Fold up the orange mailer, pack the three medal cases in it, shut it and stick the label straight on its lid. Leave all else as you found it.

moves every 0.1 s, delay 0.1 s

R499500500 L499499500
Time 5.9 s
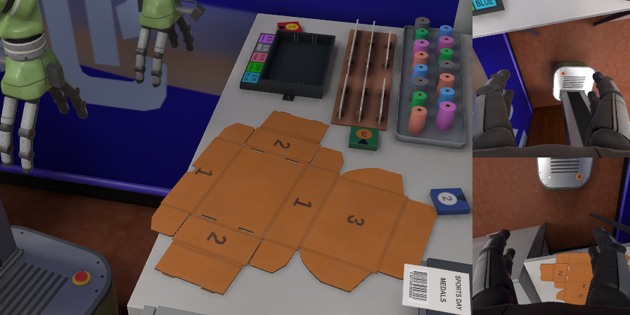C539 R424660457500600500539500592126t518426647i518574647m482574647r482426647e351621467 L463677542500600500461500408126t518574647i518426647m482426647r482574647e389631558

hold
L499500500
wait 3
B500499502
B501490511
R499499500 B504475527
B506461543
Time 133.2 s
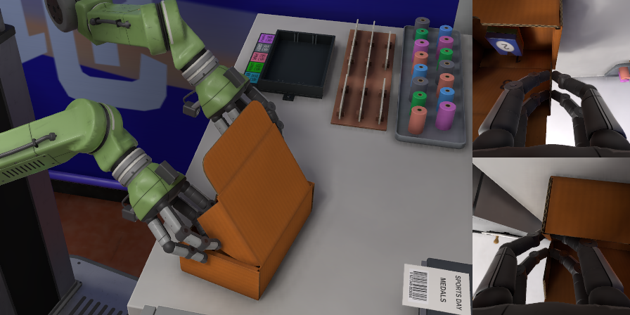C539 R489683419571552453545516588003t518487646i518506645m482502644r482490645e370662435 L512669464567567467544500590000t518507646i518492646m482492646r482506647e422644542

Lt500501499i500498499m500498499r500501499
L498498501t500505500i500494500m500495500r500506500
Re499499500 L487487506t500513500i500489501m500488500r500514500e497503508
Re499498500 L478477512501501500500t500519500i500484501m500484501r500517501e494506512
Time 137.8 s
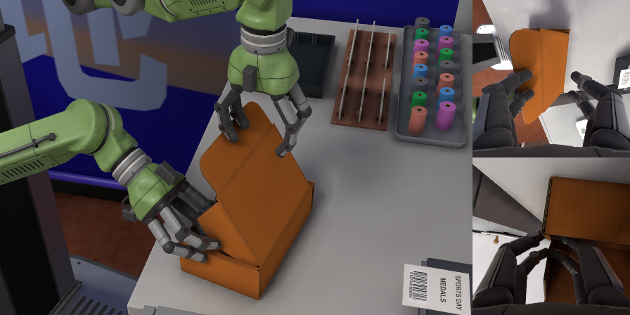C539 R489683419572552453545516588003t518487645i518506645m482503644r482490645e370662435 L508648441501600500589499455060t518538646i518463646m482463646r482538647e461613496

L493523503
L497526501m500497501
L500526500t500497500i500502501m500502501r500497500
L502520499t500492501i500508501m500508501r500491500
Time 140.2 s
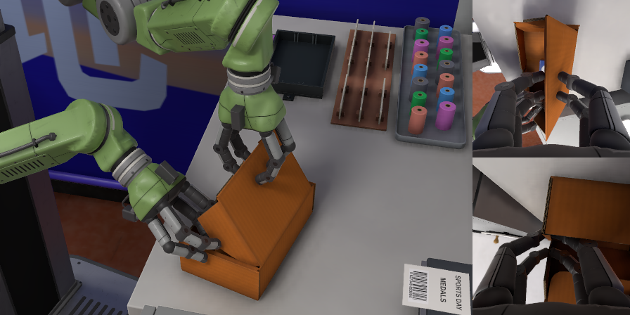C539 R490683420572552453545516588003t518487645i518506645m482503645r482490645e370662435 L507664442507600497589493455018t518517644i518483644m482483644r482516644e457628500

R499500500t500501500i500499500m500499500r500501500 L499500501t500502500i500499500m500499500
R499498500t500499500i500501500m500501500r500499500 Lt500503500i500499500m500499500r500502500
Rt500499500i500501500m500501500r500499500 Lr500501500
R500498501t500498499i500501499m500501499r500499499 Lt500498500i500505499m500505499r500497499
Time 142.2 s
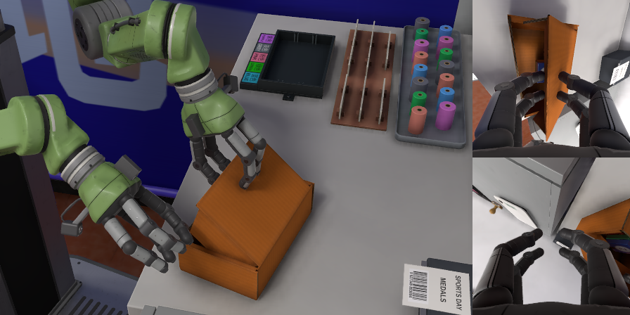C539 R479668402573553457510555583026t518479647i518521646m482521646r482479646e361656446 L500672445541589479580454460020t518518645i518483644m482483645r482517644e439647519

R535501486483486511500 L493520505491501484500t500499500i500502500m500502499r500497499
R535500486483486512500 L495514504493501487500t500495498i500508497m500508497r500491497
R535500487483486511500 Lt500494498i500509497m500509497r500490497
R534500486483486510500
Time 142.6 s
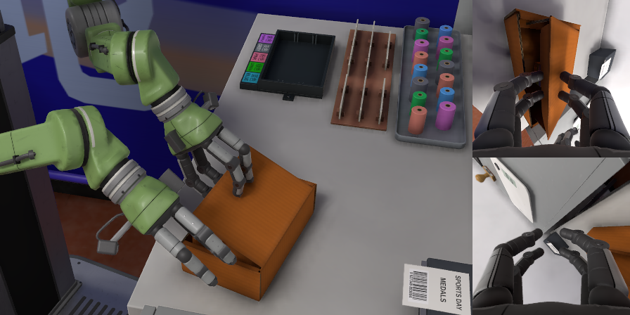C539 R494669396573554459483573566026t518479647i518521646m482521646r482479646e379658443 L498678446558575470567434466023t518520645i518481645m482481645r482519645e431654532

R534501486484486511500 Li500506498r500490497
R533501486484486511500 Lm500506498
R533499486483486510500
R526499490487489508500
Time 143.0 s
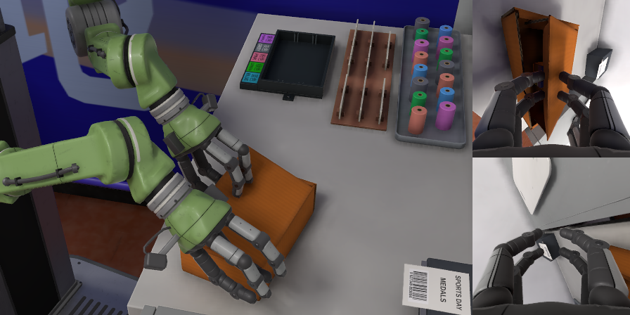C539 R509669389573556461459581541026t518479647i518521646m482521646r482479646e395659438 L498678446559574469566433467019t518519645i518483644m482483644r482518644e431654533

R512499496493494504500
hold
Lm500505499r500492498
Lt500497500i500504499r500493498
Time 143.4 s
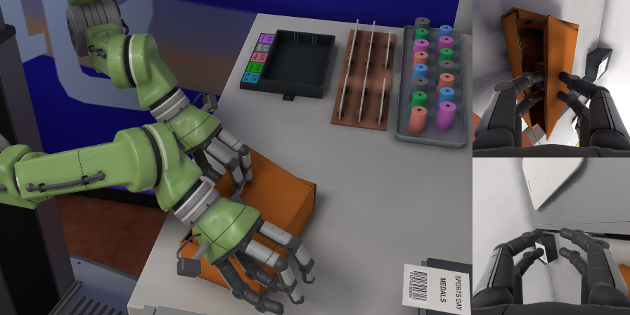C539 R516669386573557461449582526026t518479647i518521646m482521646r482479646e402658435 L498678446559574469566433467019t518518644i518483644m482483644r482517644e431654533

R500500501 Lt500498500m500504499
L499501501501500501500i500503499m500503499r500495498
L498501502504500506500t500499500i500501500m500501500r500498500
Re502507499 L497501502507500512500t500500499i500499500m500499500r500501500e503496492
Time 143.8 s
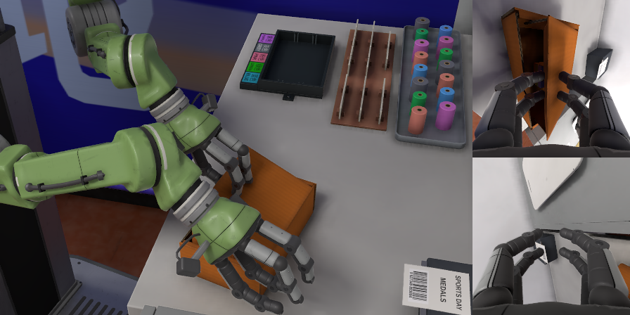C539 R516669386573557461449582526026t518479647i518521646m482521646r482479646e402658435 L498678446559575470567433466019t518518645i518483645m482483645r482518644e431654533

L496499502508500516500t500501499
L496499502509500517500t500501499i500500499m500499499r500500499
L497498502508500516500t500500499i500500499m500500499r500499499
L496499502508500516500t500504500i500495500m500495500r500502500
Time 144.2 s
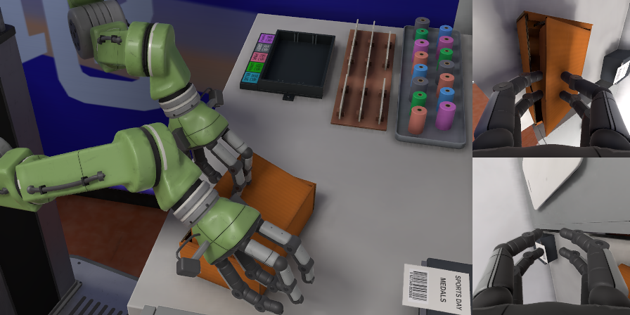C539 R516669386573557461449582526026t518479647i518521646m482521646r482479646e403660435 L496679447542588478578452460027t518522645i518479645m482479646r482523645e435650525

L496498502509501516500t500506500i500493500m500492500r500504500
L497498502508501515500t500507502i500492501m500491501r500504501
L496503503506500512500i500495501m500495501r500503501
L494508504505500509500t500501501
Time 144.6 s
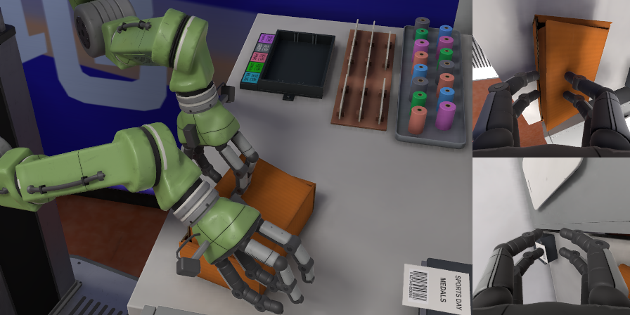C539 R516669386573557461450582526026t518479647i518521646m482521646r482479646e403660435 L494678448521597489586476455041t518529646i518472646m482472646r482530646e441643516

L492511505504500508500r500500501
R502500502 L492512505504500507500i500501500m500502500
R516503509499499498500 L494511503t500495499i500507499m500508499r500490499
R533506516498498496500 L497511502t500491498i500513497m500513497r500483497
